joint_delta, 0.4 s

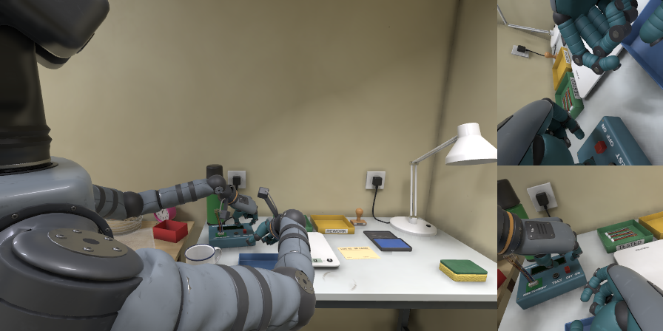R joints 61 8 -57 54 -96 47 -159, 557 114 93, -30 68 -67, 94 35 -6, 14, tips 17 26 107, 17 68 108, 6 43 74, -10 40 66, -21 39 60. L joints 57 32 -48 72 35 -59 -14, 638 225 81, 28 41 -87, -82 57 0, 17, tips 15 -24 124, 15 -69 125, 6 -43 74, -10 -40 66, -21 -39 59. Torso joints 641. Camera 54 -381 471, 69 70 -20, 71 -70 0

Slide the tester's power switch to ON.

R500500500499500500499501t500500500i500500500m500500500r500500500l500500500 L494500499498497510499496t500497500i500504500m500500500r500500500l501500499
